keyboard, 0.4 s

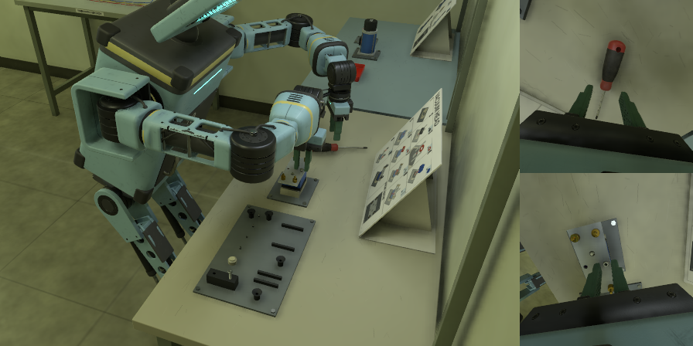R 126 762 1133, 0 100 3, 94 1 -35, 19. L 252 786 1364, 0 100 0, -10 0 100, 48. Base. Camera 856, 0 57 82, 100 -1 0

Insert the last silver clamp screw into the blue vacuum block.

R> a26 r27 s49
